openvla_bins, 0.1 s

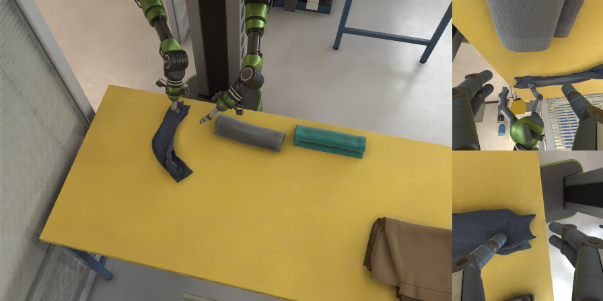R -190 -206 1822, 10 31 95, 32 -91 26, 65, tips 0 -42 145, 12 40 147, -12 40 147. L -65 -163 1737, -58 23 78, -43 73 -53, 106, tips 0 62 146, 12 -60 147, -12 -60 146. Base. Camera 2328, -3 -47 -88

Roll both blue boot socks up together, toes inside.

129 127 130 121 126 129 135 128 128 128 128 128 128 128 128 128 128 128 128 128 128 128 214 128 128 128 128 128 128 128 128 128 128 128 128
